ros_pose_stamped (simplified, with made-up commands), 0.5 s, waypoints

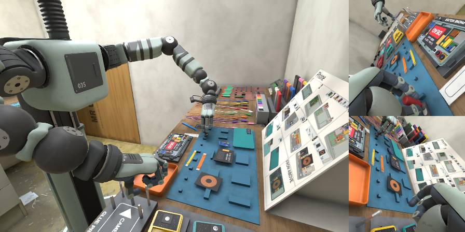R 461 -244 92, 15 14 -98, 69 69 21, 29, tips 13 11 91, 13 67 91, 6 37 62, -8 34 55. L 530 164 35, 5 -18 -98, -5 98 -18, 4, tips 12 -29 104, 21 -45 105, 6 -47 105, -9 -36 47. Base. Camera 614 -508 381, -29 88 -38, 95 29 -6
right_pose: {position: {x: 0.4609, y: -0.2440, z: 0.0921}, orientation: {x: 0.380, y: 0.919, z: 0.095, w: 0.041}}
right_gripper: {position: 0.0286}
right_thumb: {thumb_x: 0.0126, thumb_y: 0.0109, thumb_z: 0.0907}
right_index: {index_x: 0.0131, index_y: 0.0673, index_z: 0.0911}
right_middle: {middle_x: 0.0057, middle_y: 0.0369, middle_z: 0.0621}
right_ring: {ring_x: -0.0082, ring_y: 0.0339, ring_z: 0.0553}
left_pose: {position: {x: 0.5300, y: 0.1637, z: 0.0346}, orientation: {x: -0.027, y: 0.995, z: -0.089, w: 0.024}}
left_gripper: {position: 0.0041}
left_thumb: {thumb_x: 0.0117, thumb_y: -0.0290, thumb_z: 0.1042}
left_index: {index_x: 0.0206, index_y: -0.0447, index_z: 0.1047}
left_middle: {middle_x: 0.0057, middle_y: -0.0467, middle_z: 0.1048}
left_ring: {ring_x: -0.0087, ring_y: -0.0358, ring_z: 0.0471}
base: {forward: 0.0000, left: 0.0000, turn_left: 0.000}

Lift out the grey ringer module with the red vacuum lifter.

right_pose: {position: {x: 0.4610, y: -0.2433, z: 0.0923}, orientation: {x: 0.380, y: 0.919, z: 0.095, w: 0.041}}
right_gripper: {position: 0.0291}
right_thumb: {thumb_x: 0.0124, thumb_y: 0.0103, thumb_z: 0.0906}
right_index: {index_x: 0.0127, index_y: 0.0673, index_z: 0.0909}
right_middle: {middle_x: 0.0057, middle_y: 0.0369, middle_z: 0.0622}
right_ring: {ring_x: -0.0082, ring_y: 0.0339, ring_z: 0.0554}
left_pose: {position: {x: 0.5298, y: 0.1615, z: 0.0301}, orientation: {x: -0.027, y: 0.998, z: -0.054, w: 0.025}}
left_gripper: {position: 0.0000}
left_thumb: {thumb_x: 0.0135, thumb_y: -0.0392, thumb_z: 0.1011}
left_index: {index_x: 0.0184, index_y: -0.0380, index_z: 0.1022}
left_middle: {middle_x: 0.0050, middle_y: -0.0413, middle_z: 0.1018}
left_ring: {ring_x: -0.0087, ring_y: -0.0354, ring_z: 0.0479}
base: {forward: 0.0000, left: -0.0001, turn_left: 0.000}
